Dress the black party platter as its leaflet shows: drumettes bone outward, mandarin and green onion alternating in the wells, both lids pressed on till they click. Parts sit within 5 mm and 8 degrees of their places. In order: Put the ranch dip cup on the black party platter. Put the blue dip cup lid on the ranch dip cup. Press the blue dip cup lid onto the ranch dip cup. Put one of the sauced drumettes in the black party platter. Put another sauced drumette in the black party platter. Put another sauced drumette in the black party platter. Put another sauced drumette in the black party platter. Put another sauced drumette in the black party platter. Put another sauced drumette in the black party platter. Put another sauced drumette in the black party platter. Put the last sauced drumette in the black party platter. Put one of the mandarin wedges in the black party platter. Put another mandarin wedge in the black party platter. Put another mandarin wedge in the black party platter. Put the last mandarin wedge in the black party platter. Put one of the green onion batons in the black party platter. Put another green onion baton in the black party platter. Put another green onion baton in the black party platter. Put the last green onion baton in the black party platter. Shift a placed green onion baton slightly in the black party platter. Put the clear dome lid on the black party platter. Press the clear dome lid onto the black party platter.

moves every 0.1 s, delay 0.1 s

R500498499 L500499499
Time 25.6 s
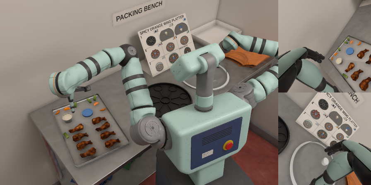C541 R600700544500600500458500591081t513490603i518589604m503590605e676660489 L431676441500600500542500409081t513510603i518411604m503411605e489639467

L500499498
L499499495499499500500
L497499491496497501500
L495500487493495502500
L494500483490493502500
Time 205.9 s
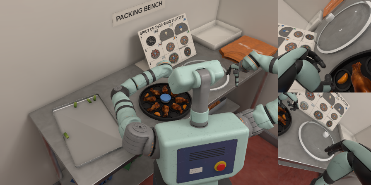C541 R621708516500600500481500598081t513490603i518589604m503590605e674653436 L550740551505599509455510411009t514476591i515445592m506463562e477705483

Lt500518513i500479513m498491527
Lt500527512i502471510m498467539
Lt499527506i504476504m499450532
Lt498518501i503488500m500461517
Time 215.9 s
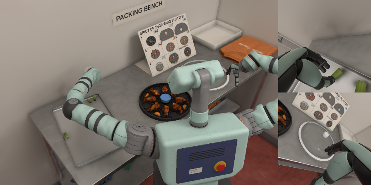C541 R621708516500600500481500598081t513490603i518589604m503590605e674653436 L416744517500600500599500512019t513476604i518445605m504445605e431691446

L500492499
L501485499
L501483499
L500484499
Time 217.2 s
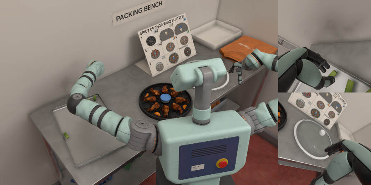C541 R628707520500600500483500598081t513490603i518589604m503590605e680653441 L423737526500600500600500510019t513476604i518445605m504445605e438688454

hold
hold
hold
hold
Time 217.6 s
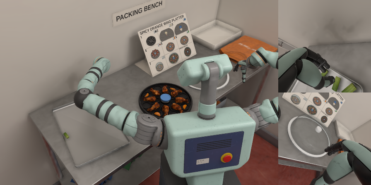C541 R632707522500600500483500599081t513490603i518589604m503590605e683653441 L426737530500600500600500509019t513476604i518445605m504445605e440688457

hold
hold
hold
hold
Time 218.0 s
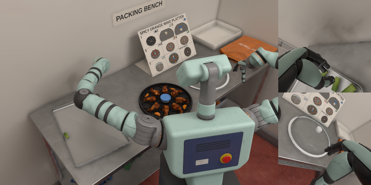C541 R633708523500600499483500599081t513490603i518589604m503590605e683653442 L427737531500600499600500509019t513476604i518445605m504445605e441688458

hold
L499499495500504500500
L498499489500510500500t500499500i500501500m500501500
L495498479500518500500t500497500i500502500
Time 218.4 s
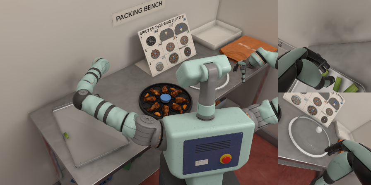C541 R632708523500600500483500599081t513490603i518589604m503590605e683653442 L426737529500600500600500506019t513476604i518445605m504445605e440688456

L493498470500527500500t500499500i500501500
L490498461501534499500t500497500i500502500m500501500
L488498456500539499500t500500501i500500501
L489497455500541500500i500500501
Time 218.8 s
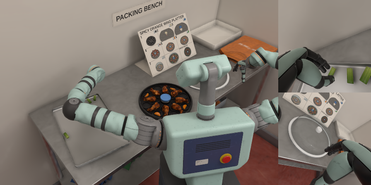C541 R632708523500600500483500599081t513490603i518589604m503590605e683653442 L424737520500600500597500475016t513475604i518446605m504446605e433684436

L490498455500542499500t500501500i500499500
L490498457500540499500i500500499
L489498459500537499500
L489497460500536499500e512490466
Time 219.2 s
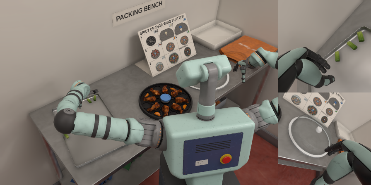C541 R632708523500600500483500599081t513490603i518589604m503590605e683653442 L418737498499600499558500419016t513475605i518446606m504447605e436670409

L488497461500534499500e507506468
L488498461500535499500e503518471
L488500458500538499500
L489501459501539498500
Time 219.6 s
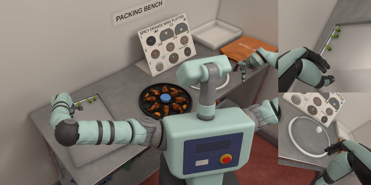C541 R632708523500600500483500599081t513490603i518589604m503590605e683653442 L413737481499600499509499400016t513475604i518446605m504447605e440670394

L491505463501536498500
L493507470500530499500e496515500
L495506479499520500500e496513502
L498504488499511500500e497507503
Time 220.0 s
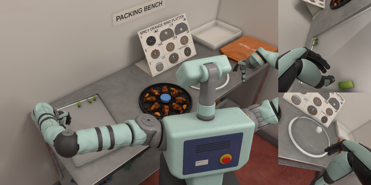C541 R632708523500600500483500599081t513490603i518589604m503590605e683653442 L409739466500600501462500408016t513475604i518446605m504447605e440678390

L500501495
L500499498500501500500
hold
hold
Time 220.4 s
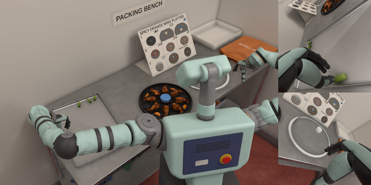C541 R632708523500600500483500599081t513490603i518589604m503590605e683653442 L408741462500600500449500414016t513475604i518446605m504447605e439680390

L501505499
L502511499
L502514500500499500500
L501514499
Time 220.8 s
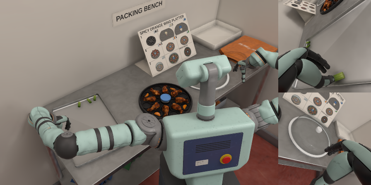C541 R632708523500600500483500599081t513490603i518589604m503590605e683653442 L408744462500600500448500414016t513475604i518446605m504447605e439680390

L501511499
L501507500
L502502501
L503500503
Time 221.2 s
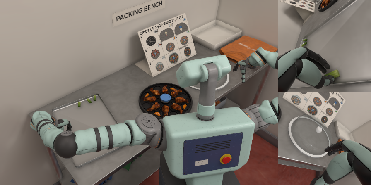C541 R632708523500600500483500599081t513490603i518589604m503590605e683653442 L408750462500600500449500414016t513475604i518446605m504447605e438680392

L505499507
L506498509
L506498507
L504498505
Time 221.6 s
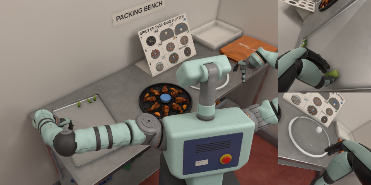C541 R632708523500600500483500599081t513490603i518589604m503590605e683653442 L410750464500600500449500414016t513475604i518446605m504447605e438680393

L502494502
L501490499
L501485499
L501481500
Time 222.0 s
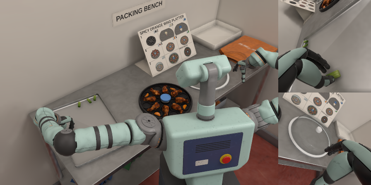C541 R632708523500600500483500599081t513490603i518589604m503590605e683653442 L411748466500600500449500414016t513475604i518446605m504447605e438680393

L501487499
L501495499
hold
hold
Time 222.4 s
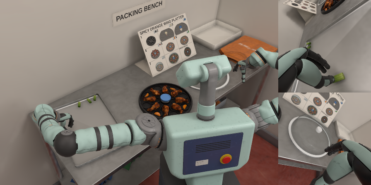C541 R632708523500600500483500599081t513490603i518589604m503590605e683653442 L411744466500600500449500414016t513475604i518446605m504447605e438679392

L501494499
L501490499500501500500t500503500i500497500m500496500
L500491498500504500500t500504500i500496500m500495500
L500494498501509499500e497505505
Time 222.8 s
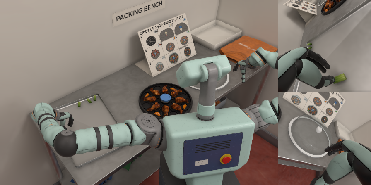C541 R632708523500600500483500599081t513490603i518589604m503590605e683653442 L411741466500600500448500415019t513476604i518445605m504445605e439679392

L500496497502515499500e494515507
L499498496502519499500e493523508
L500499496501516499500e494522508
L500499497500511499500e496513508
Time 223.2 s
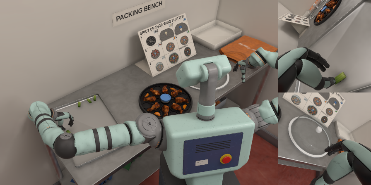C541 R632708523500600500483500599081t513490603i518589604m503590605e683653442 L411741465502600502430503429024t512479604i518442605m504442605e437685394

hold
L501498499500502500500
hold
hold
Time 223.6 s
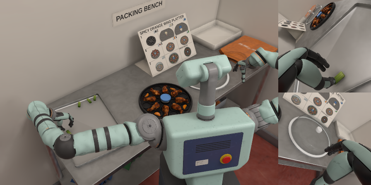C541 R632708523500600500483500599081t513490603i518589604m503590605e683653442 L410741465503600502425503434024t512479604i518442605m504442605e436688396

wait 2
L501506500
L502514500
L501517499
L501517499
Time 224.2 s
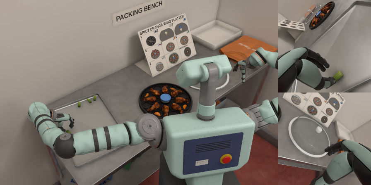C541 R632708523500600500483500599081t513490603i518589604m503590605e683653442 L411744465503600502425503434024t512479604i518442605m504442605e435689397

L501514499
L501509499t500497500i500502500m500503500e500505501
L501503499t500495500i500504500m500505500
hold
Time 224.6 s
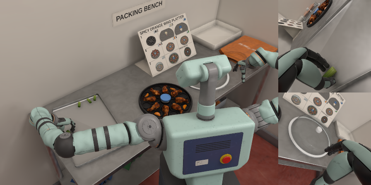C541 R632708523500600500483500599081t513490603i518589604m503590605e683653442 L411751465503600502425503434023t513479604i518443605m504442605e435690398

Lt500496500i500504500m500505500
Lt500496500i500504500m500505500
Lt500496500i500504500m500505500
Lt500496500i500504500
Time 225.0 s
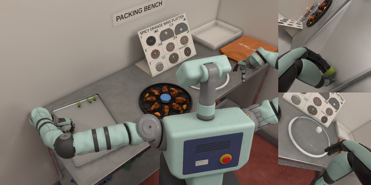C541 R632708523500600500483500599081t513490603i518589604m503590605e683653442 L411751465503600502425503434014t513474604i518448605m504448605e435690398

Lt500497499i500501499m500501499
Lt501493497i500503498m500502498
Lt501489496i500505498m500503498
hold
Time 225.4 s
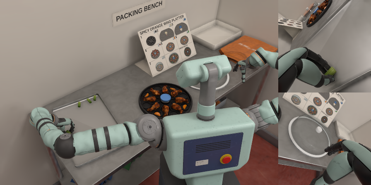C541 R632708523500600500483500599081t513490603i518589604m503590605e683653442 L411751465503600502425503434012t513474605i518449605m504450606e435690398

hold
L501493499
L503486500
L510477503m500504499
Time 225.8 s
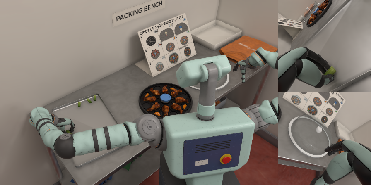C541 R632708523500600500483500599081t513490603i518589604m503590605e683653442 L411750465503600502425503434010t513472604i518450605m504450605e435690397

L521469508500501500500
L536471514501503499500
L548478520501504499500
L557487525501504499500e499498503
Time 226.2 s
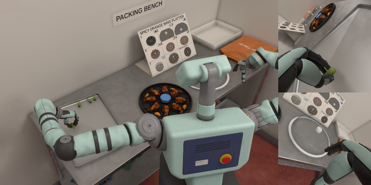C541 R632708523500600500483500599081t513490603i518589604m503590605e683653442 L420740469503600502423504436010t513472604i518450605m504450605e436689394

L562495527501505499500e497499508
L563497527501505498500e495495515
L563498526501505498500e494489521
L563498526501504498500e494481529
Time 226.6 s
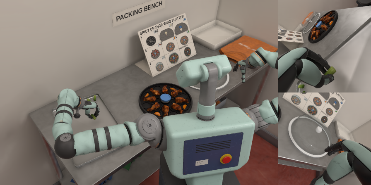C541 R632708523500600500483500599081t513490603i518589604m503590605e683653442 L442737479503600503420504441010t513472604i518450605m504450605e436687397

L563498527501504498500e496472539
L563498527501505499500
L564500527501505499500
L564499527502505498500
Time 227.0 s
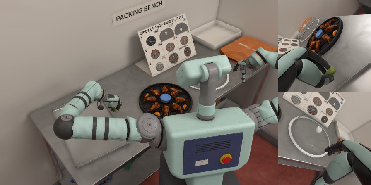C541 R632708523500600500483500599081t513490603i518589604m503590605e683653442 L469737491504600502416505446010t513472604i518450605m504450605e434677413

L563499526502504498500
L563498526502504498500
L563498527501505498500
L563499527501505498500
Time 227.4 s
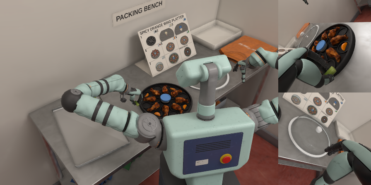C541 R632708523500600500483500599081t513490603i518589604m503590605e683653442 L501737504506600503412507453010t513472604i518450605m504450605e438667438

L563499527502504498500e538486560
L563499527502504499500e545488557
L563498527502504499500e547495552
L563498528502504498500e549501547
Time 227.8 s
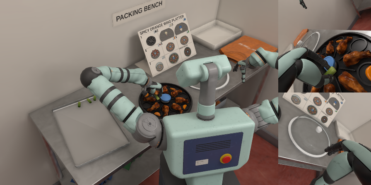C541 R632708523500600500483500599081t513490603i518589604m503590605e683653442 L528737516507600502409508459010t513472604i518450605m504450605e454661465

L561499527501504498500
L555503524501504499500
L547506521502503499500
L533507515502502499500
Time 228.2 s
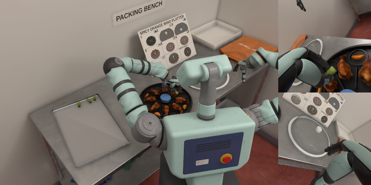C541 R633708523500600500483500599081t513490603i518589604m503590605e683653442 L555737528509600502406509466010t513472604i518450605m504450605e475664483

L520505508
L508502503
L501500500501500499500
L499499499
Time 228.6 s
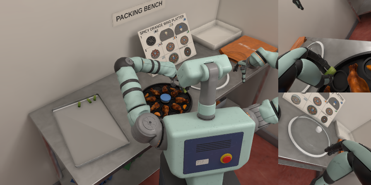C541 R633708523500600500483500599081t513490603i518589604m503590605e683653442 L565740533509600503406510468010t513472604i518450605m504450605e484668488

hold
Lt500492498i499506498m500505498
hold
hold
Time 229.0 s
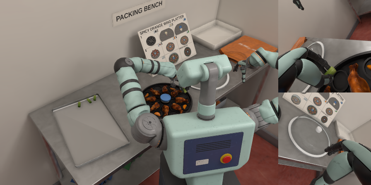C541 R633708523500600500483500599081t513490603i518589604m503590605e683653442 L565740533510599503406510468010t513473604i518450605m504450605e484668488

L498498499t500490498
hold
L499499499
hold
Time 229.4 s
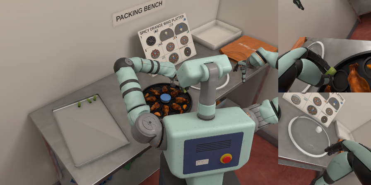C541 R632708523500600500483500599081t513490603i518589604m503590605e683653442 L565740533510599503406510468010t513473605i517450605m504451605e483668488

hold
L500506499e504504503
L500514499
L500518499500499500500
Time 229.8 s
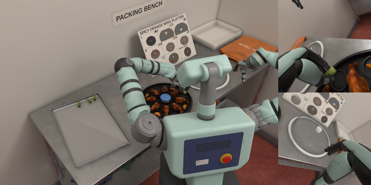C541 R632708523500600500483500599081t513490603i518589604m503590605e683653442 L565743533510599503406510468010t513473605i517450605m504451605e484669488

L500518499
L499514499
L499509499t500492498i500504499m500503499
L499504499t500497499i500501499m500501499
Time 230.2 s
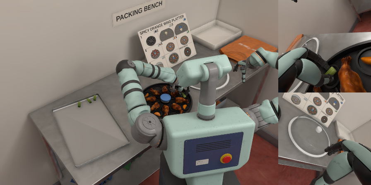C541 R632708523500600500483500599081t513490603i518589604m503590605e683653442 L565750533510599503406510467010t513473605i517450605m504451605e485673490

Lt500501500i500499500m500499500
Li500499500m500499500
Lt500502500i500498500m500498500
Lt500503500i500498500m500497500
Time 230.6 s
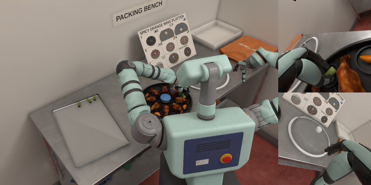C541 R633708523500600500483500599081t513490603i518589604m503590605e683653442 L565751533510599503406510467012t513474605i518449605m504449605e486673491

Lt500504500i500497500m500497500
Lt500504500i500498500
Li499500500
Lt500503500i500501500
hold
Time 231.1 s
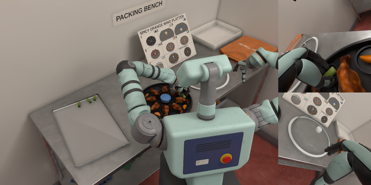C541 R633708523500600500483500599081t513490603i518589604m503590605e683653442 L565751533510599503406510467018t513477605i517446605m504446606e486673491

hold
L499494498
L499488498
L500480499t500501500m500499500
L500475499t500498500i500499500
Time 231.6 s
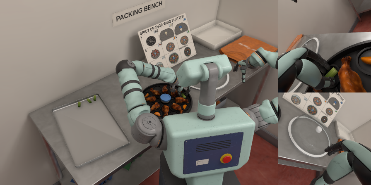C541 R632708523500600500483500599081t513490603i518589604m503590605e683653442 L565749533510599503406510467020t512479605i518447605m504446606e485672490

L499478499e500488496
L499485498i500498501e500493497
hold
L499497499
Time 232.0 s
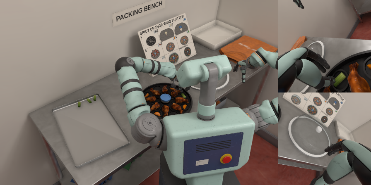C541 R633708523500600500483500599081t513490603i518589604m503590605e683653442 L565740533510599503406510467019t513477605i518446605m504445606e485667488

hold
hold
L500498499
Le495510502
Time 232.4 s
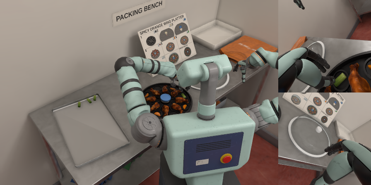C541 R632708523500600500483500599081t513490603i518589604m503590605e683653442 L565740533510599503406510467019t513477605i518445606m504445606e484667488

Le489522504
Le486528504
Le487531504
Le488535504
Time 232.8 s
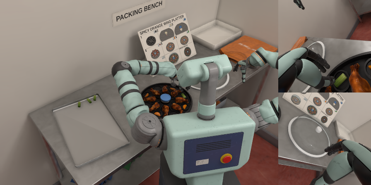C541 R632708523500600500483500599081t513490603i518589604m503590605e683653442 L565740533510599503406510467019t513477605i518445606m504445606e480674489

Le491528502
hold
hold
hold
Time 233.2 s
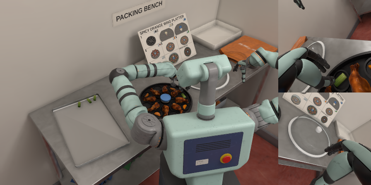C541 R632708523500600500483500599081t513490603i518589604m503590605e683653442 L565740533510599503406510467019t513477605i518445606m504445606e477684490

L499494498
L497490498500499500500t500502500i500498500m500498500
L490491498500495500500i500497500m500497500
L479495497500489500500t500502500
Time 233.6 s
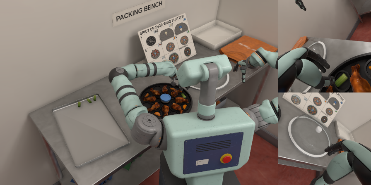C541 R633708523500600500483500599081t513490603i518589604m503590605e683653442 L564738533510599503407510465021t513478605i518444606m504444606e476683489

L463497495500480501500
L450498492500472501500
L441498490500467500500
L435498490499464501500
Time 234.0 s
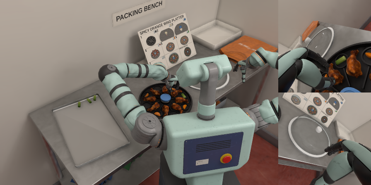C541 R632708523500600500483500599081t513490603i518589604m503590605e683653442 L547737531507600507424510436024t512479605i518442606m503442606e466673481

L433499491499462501500
L433500492499462501500
L433499492499462501500
L433499492498462501500
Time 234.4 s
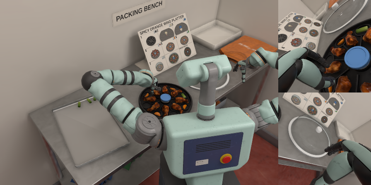C541 R632708523500600500483500599081t513490603i518589604m503590605e683653442 L517737528503600508470509405025t512479605i518442606m504442606e451670466

L433499492498462501500
L433499492498462502500
L432499492498462502500
L432499492499462501500e493498482
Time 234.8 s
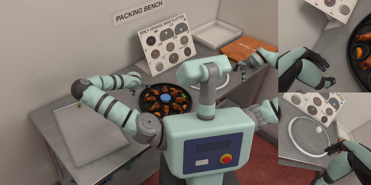C541 R632708523500600500483500599081t513490603i518589604m503590605e683653442 L488737525499600507527507404025t513479605i518442606m504442606e443670453

L433499492499462501500e495498486
L432498492498461501500e497499491
L432498492498461500500
L432499492499462501500
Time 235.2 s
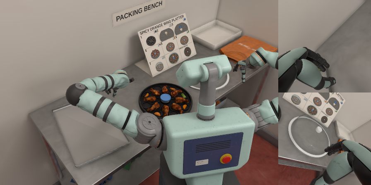C541 R632708523500600500483500599081t513490603i518589604m503590605e683653442 L458737522497600504575505435025t513479605i518442606m504442606e439669445

L432500491499462501500
L434500492499462500500
L440503492499466500500
L449506493499471500500e505503517
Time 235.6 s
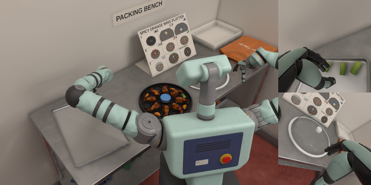C541 R632708523500600500483500599081t513490603i518589604m503590605e683653442 L429738519497600501599503485025t513479605i518442606m504442606e439671444

L464506495499479501500
L479505497499488501500
L491502498500494501500
hold
